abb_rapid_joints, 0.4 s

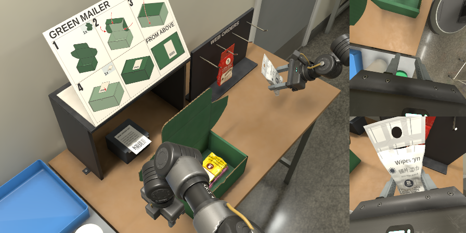R joints 110 76 -107 129 -51 -32 -73, 548 -408 179, 78 6 -62, 30 -91 28, 59. L joints 124 25 -127 79 -73 37 -142, 597 278 220, -2 -6 -100, -98 22 0, 40. Torso joints 634. Base. Camera 337 665 1190, 33 -55 -76, -86 -51 0
T_ROB_R: MoveAbsJ [109.6,76.1,-106.6,129.2,-50.9,-31.5,-72.6], vmax, fine, tool0;
T_ROB_R: g_MoveTo 59.2;
T_ROB_L: MoveAbsJ [124.2,24.7,-127.0,79.1,-72.8,37.2,-142.4], vmax, fine, tool0;
T_ROB_L: g_MoveTo 40.2;
Set_torso [634.3];
Set_base [0.0,0.0,0.0];

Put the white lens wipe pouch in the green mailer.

T_ROB_R: MoveAbsJ [115.7,54.6,-107.2,130.9,-67.8,-20.2,-55.6], vmax, fine, tool0;
T_ROB_R: g_MoveTo 57.9;
T_ROB_L: MoveAbsJ [124.3,24.7,-127.0,79.1,-72.9,37.3,-142.4], vmax, fine, tool0;
Set_torso [633.3];
Set_base [-0.2,0.0,0.0];
